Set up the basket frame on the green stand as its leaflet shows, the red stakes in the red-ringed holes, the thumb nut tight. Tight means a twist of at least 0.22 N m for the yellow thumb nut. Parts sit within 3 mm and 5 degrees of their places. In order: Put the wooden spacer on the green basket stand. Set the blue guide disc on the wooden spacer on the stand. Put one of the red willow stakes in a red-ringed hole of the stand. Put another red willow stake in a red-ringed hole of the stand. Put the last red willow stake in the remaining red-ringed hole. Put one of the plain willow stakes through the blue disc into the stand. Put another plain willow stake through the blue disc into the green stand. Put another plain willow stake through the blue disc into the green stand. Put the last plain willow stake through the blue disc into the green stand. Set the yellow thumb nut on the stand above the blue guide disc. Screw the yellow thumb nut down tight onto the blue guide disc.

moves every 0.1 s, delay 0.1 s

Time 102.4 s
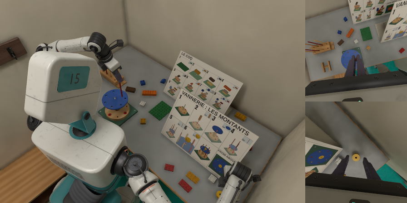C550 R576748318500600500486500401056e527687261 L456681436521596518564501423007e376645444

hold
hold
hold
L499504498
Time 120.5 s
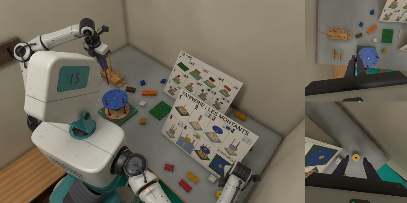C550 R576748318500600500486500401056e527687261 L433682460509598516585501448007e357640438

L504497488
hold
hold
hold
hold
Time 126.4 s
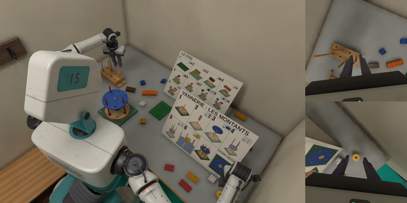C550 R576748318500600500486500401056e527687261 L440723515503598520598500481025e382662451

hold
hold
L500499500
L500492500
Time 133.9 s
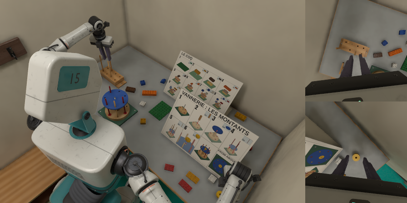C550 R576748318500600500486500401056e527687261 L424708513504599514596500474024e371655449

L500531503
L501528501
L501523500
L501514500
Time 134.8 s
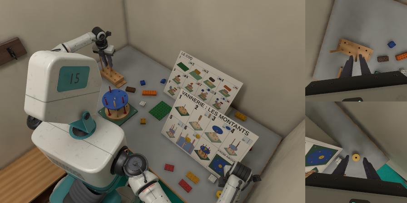C550 R576748318500600500486500401056e527687261 L424723514503599515597500474024e369661451

hold
L500500500500500500500
hold
hold
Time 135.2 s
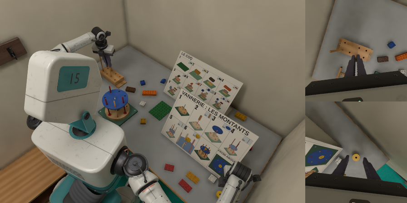C550 R576748318500600500486500401056e527687261 L424723514504599515597500475007e368661451

hold
L500496500
L500488501
L501474501
L501460501
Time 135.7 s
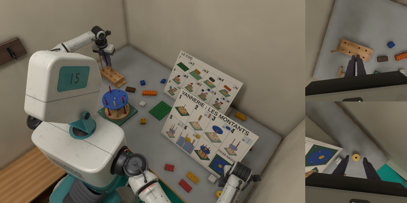C550 R576748318500600500486500401056e527687261 L424722514504599515597500475007e369661451

L502451497e513478492
L506450489e513476490
L513456476501501500500
L520466461
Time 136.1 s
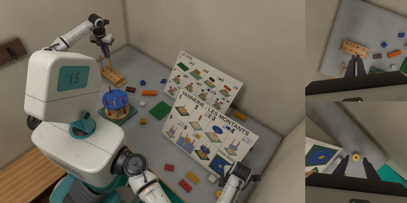C550 R576748318500600500486500401056e527687261 L425704513504599515597500475007e374652448

L524475450500501500500
L526481445500502500500
L527486444
L528489443e503484488
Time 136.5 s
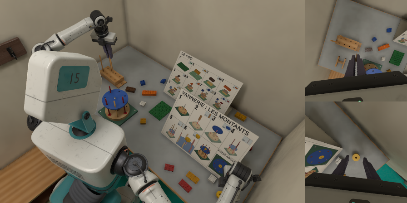C550 R576748318500600500486500401056e527687261 L435689492504598517596500473007e371644443

L529492442499501499500e507483488
L529492442500502499500
L527492445
L525492449499501500500
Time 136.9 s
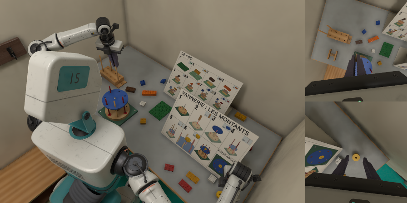C550 R576748318500600500486500401056e527687261 L447684467505598518596500471007e373637438

L521492459
L514494473
L507496486
L503498494
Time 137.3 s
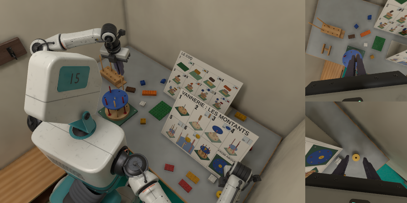C550 R576748318500600500486500401056e527687261 L456681450505598517596500470007e380632434

hold
hold
hold
hold
L500510501e497500500
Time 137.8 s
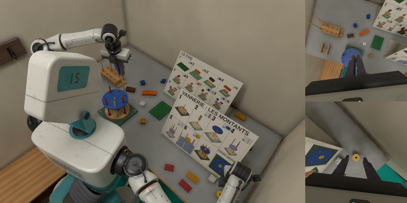C550 R576748318500600500486500401056e527687261 L457680448505598517595500470007e380632433

L500519501501500500500
L500522500
L500521500
L500518500500500499500
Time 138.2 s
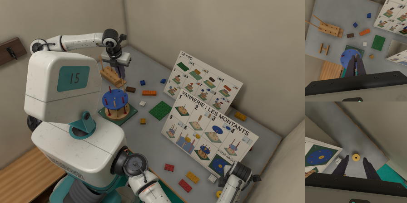C550 R576748318500600500486500401056e527687261 L457686448505598518595500470007e379633434

L500515500
L500518500
L500525500
L500536500e499509507
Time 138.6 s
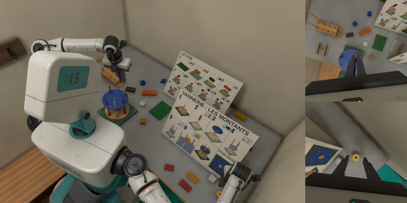C550 R576748318500600500486500401056e527687261 L457695448506598518595499470007e378636437

L500543500e500510508
L500538500
L500528500
L500520500
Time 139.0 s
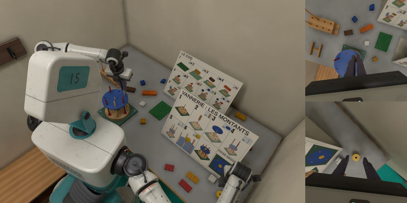C550 R576748318500600500486500401056e527687261 L457710448506598518596500470007e378640440

L499516500
L500515499
L500514500
L500508500
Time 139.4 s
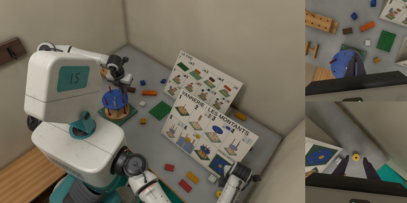C550 R576748318500600500486500401056e527687261 L457719448506598518595499470007e378643442

hold
hold
L500500500500500500517
hold
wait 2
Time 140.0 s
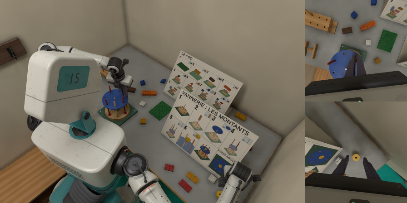C550 R576748318500600500486500401056e527687261 L457721448506598518596499470007e379644443

hold
hold
L500498500
L500491500
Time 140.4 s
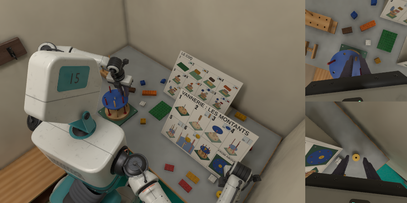C550 R576748318500600500486500401056e527687261 L457721448506598518596499470024e379644443

L500481500
L500467501e498487491
L499457504
L493461518501499500500
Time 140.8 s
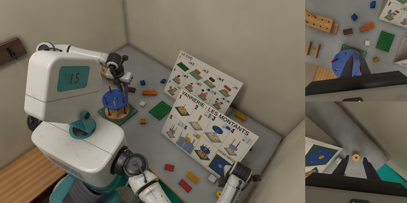C550 R576748318500600500486500401056e527687261 L457713449506598518596499470024e378641441

L486471536
L479483551501498500500
L475491560501497500500
L474497564502497500500e489510506
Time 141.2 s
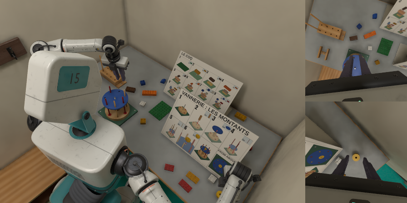C550 R576748318500600500486500401056e527687261 L451700462506598519596499472024e373640440

L474501565502497500500e493510506
L474504564503497500500
L474506565503497500500
L475508565503498500500
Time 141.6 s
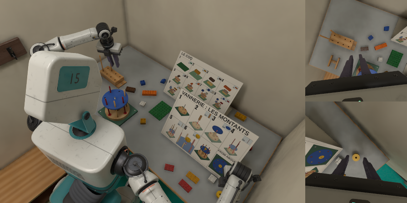C550 R576748318500600500486500401056e527687261 L440699490506598521597499476024e369646444

L475510563503498500500
L477512558503497500500
L480513554
L485516542502498500500
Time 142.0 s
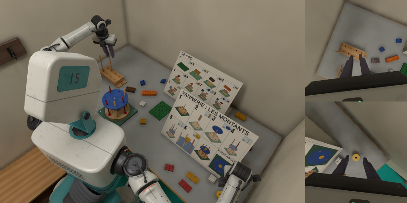C550 R576748318500600500486500401056e527687261 L429704517505597523598499480024e375653448

L490520528
L495525515
L499531506502500501500
L500530501
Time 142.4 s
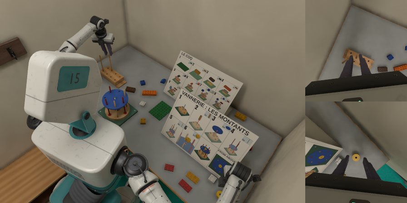C550 R576748318500600500486500401056e527687261 L424712530505597524598499482024e382661451

L501524500
L501514500
L501505500
hold
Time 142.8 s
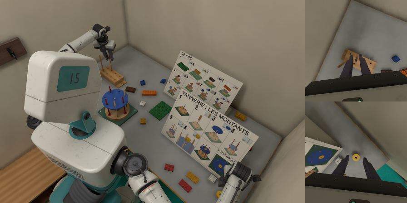C550 R576748318500600500486500401056e527687261 L424723531504597525598501482024e378665452

hold
L500500500500500500476
hold
hold
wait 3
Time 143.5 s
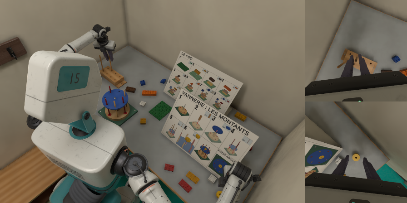C550 R576748318500600500486500401056e527687261 L424723531504597525598501482020e378665452

hold
hold
L500498500
L500491500
L500479500
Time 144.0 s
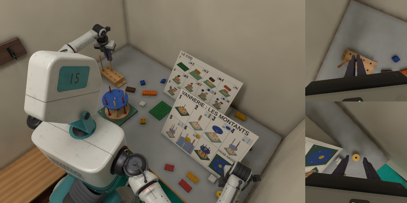C550 R576748318500600500486500401056e527687261 L424722531504597525598500482007e378665452

L501463501
L501452498
L500449489
L499450478
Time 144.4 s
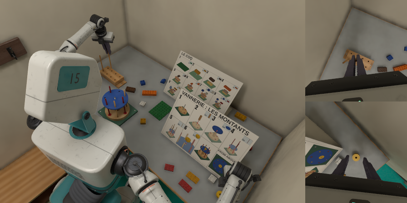C550 R576748318500600500486500401056e527687261 L424705530505597525598500482007e384660450

L499455465500501500500e472468487
L501462455500502500500
L504470446499503500500
L507479441499503499500
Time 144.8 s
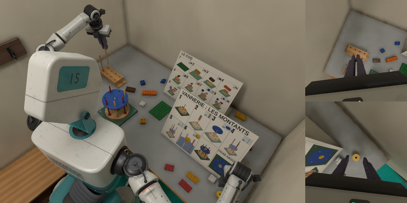C550 R576748318500600500486500401056e527687261 L424686514505596527598501480007e374647445

L509489438499503499500
L510498436499504500500e473489487
L509503436499504500500e477491487
L507505435499503500500e480493488
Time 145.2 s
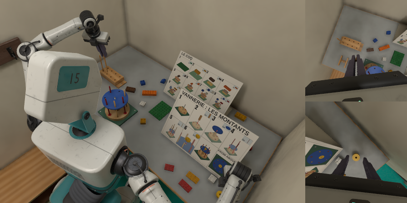C550 R576748318500600500486500401056e527687261 L428682487507596527597501474007e359640439

L504503435499503500500e483493489
L501500436e485492488
L498496440498502500500e489491487
L497494448e492491488
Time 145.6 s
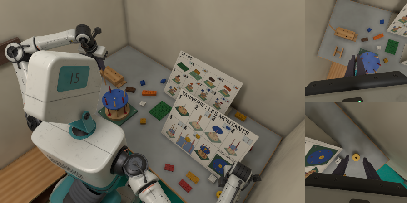C550 R576748318500600500486500401056e527687261 L429683462508596528596501471007e351637433

L498494463e496492491
L500496477
L501498489
L501500497
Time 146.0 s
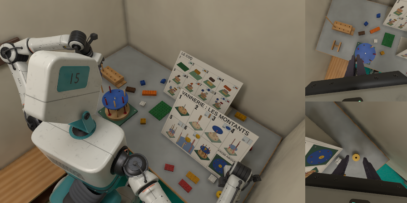C550 R576748318500600500486500401056e527687261 L428680445508596527595500470007e349633429

hold
hold
hold
L500509501501500499500
L501519501
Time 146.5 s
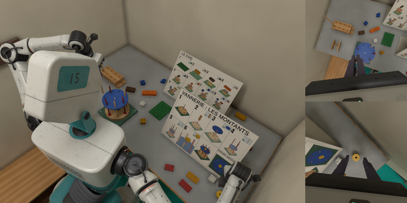C550 R576748318500600500486500401056e527687261 L428680445508596526595500470007e349633429

L501523501
L501521501
L500517501
L500514500e497502501
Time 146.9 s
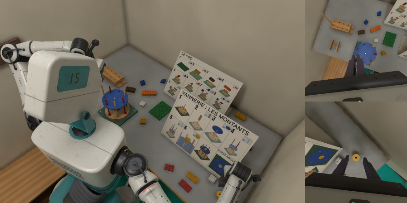C550 R576748318500600500486500401056e527687261 L428688445509596527595500470007e348636431

L500518500
L500525500
L500537500
L500544499e500510508
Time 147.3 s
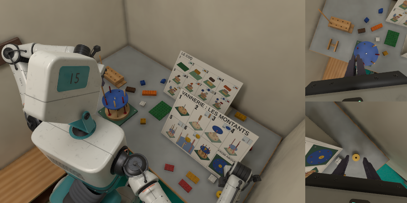C550 R576748318500600500486500401056e527687261 L428698445509596527595500470007e347638433

L500538499
L500527499
L500520500
L499516500
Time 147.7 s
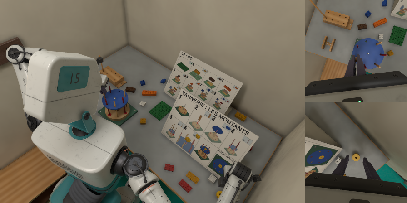C550 R576748318500600500486500401056e527687261 L428714445509596527595500470007e348642436

L500514500
L500513500
L500508499
hold
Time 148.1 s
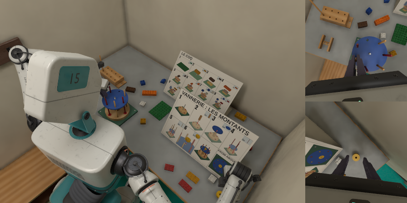C550 R576748318500600500486500401056e527687261 L428721445509596527595500470007e349644438

L500500500
hold
L500500500500500500517
hold
hold
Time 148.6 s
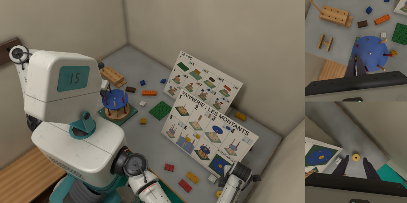C550 R576748318500600500486500401056e527687261 L428721445509596527595500470007e349644438

hold
L500499501
L500491501
L500481500
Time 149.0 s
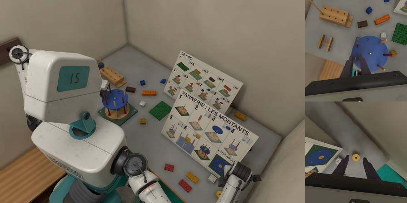C550 R576748318500600500486500401056e527687261 L428721445509596527595500470024e349644438

L500466500e496489490
L499455505e495487488
L495455520500499500500e494493492
L491463538e493501498
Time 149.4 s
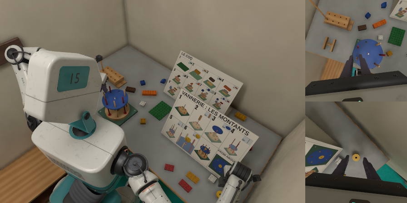C550 R576748318500600500486500401056e527687261 L428707446509596527595499470024e347641435

L488473553499498500500e495506502
L485482562499497501500e499509506
L484490566e504509508
L484496568500498501500e508508510
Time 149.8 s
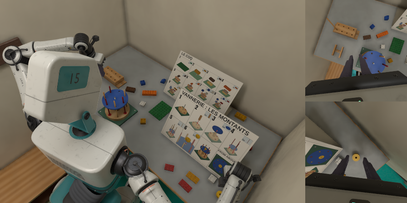C550 R576748318500600500486500401056e527687261 L423694467508596526596499473024e345643435

L484500568500497501500e513508512
L484503568500497501500e518508513
L485508567e522510514
L485512567501498500500e528512516
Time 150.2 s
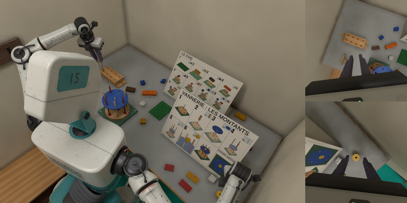C550 R576748318500600500486500401056e527687261 L416693496507597524597499476024e351646440

L486518563501497500500
L487524557501497501500
L490531543
L495536527
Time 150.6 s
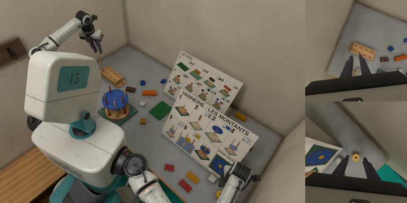C550 R576748318500600500486500401056e527687261 L410700523506597522598499479024e365653448

L498537513
L499536504
L500530500
L500523500
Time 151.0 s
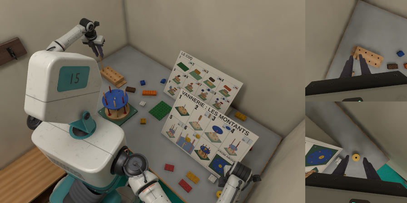C550 R576748318500600500486500401056e527687261 L408716530505597523598500480024e366661451

L500514500
hold
hold
L500500499500500500476
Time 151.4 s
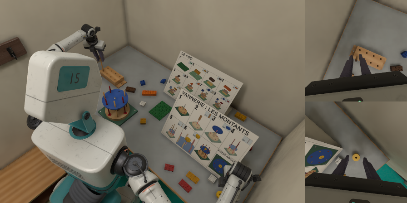C550 R576748318500600500486500401056e527687261 L408723530505597524598500480024e363663451

hold
L500500500
hold
L501499500
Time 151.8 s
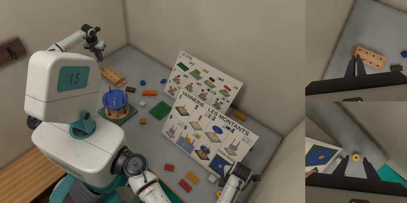C550 R576748318500600500486500401056e527687261 L408723530505597524598500480007e363663451

L501493500
L500483501
L500466501
L501452501
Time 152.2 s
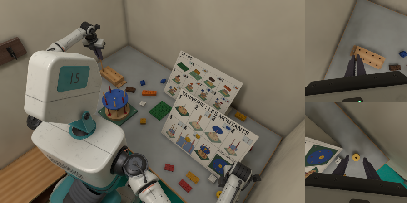C550 R576748318500600500486500401056e527687261 L408717530505597523598500480007e364662451

L506448492500499500500
L512452479500498500500
L520461464500497500500e492473486
L526471451500496500500
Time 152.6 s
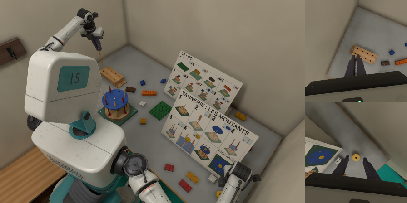C550 R576748318500600500486500401056e527687261 L412696524505597524598500482007e369654448

L529479444500496500500
L531485441500496500500
L532489440499496500500
L533491440499496500500e503482488
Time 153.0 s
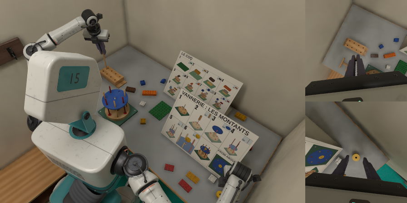C550 R576748318500600500486500401056e527687261 L423688503503596526599500487007e363644442

L533492440499496499500e508481487
L532492440499496499500
L531492442499497500500
L529492446499498500500
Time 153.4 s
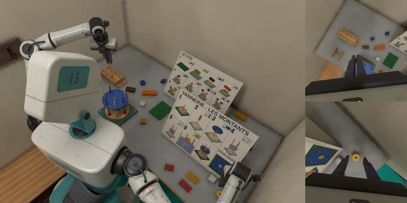C550 R576748318500600500486500401056e527687261 L438683474502596527600500494007e366636436

L523494459
L515495474499499499500
L507497488
L502499496500500500500
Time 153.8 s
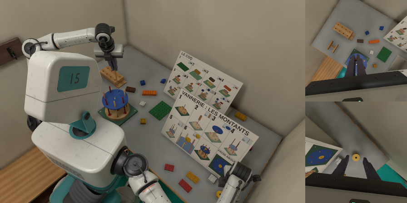C550 R576748318500600500486500401056e527687261 L447680458501596526600500496007e372631432

Le500497497
hold
hold
hold
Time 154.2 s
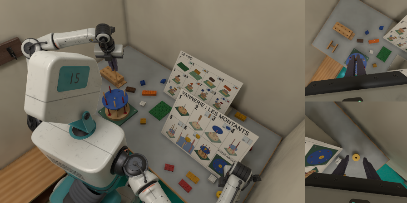C550 R576748318500600500486500401056e527687261 L447680457501596527600500496007e373630431

L501510501
L501519501
L500523501
L500521501
